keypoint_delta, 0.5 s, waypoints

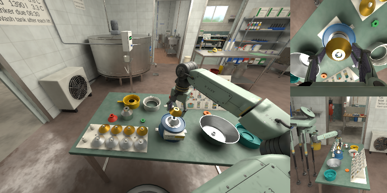R 181 399 413, 0 100 0, -72 0 69, 74. Base. Camera 588, 0 58 81, 100 0 0

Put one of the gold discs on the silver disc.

R499523501496501504504501497 B500500500
